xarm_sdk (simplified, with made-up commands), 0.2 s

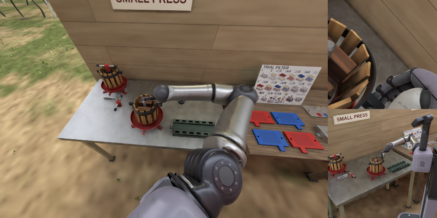R 453 -311 206, 2 8 -100, 68 -73 -5, 9, tips 15 27 104, 20 49 105, 6 49 105, -9 36 47. Base. Head -40 52. Camera 109 -51 712, 47 -39 -79, -64 -77 0
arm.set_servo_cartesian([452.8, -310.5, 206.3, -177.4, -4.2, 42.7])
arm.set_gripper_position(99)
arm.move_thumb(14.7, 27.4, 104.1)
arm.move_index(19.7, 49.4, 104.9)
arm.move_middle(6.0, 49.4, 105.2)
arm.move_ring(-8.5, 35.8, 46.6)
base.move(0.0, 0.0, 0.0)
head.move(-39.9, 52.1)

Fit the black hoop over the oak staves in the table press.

arm.set_servo_cartesian([451.7, -311.0, 200.7, -177.3, -6.4, 42.7])
arm.set_gripper_position(0)
arm.move_thumb(14.8, 39.6, 100.0)
arm.move_index(18.7, 42.7, 102.8)
arm.move_middle(5.1, 41.6, 101.3)
arm.move_ring(-8.5, 35.3, 47.0)
base.move(0.1, 0.0, 0.0)
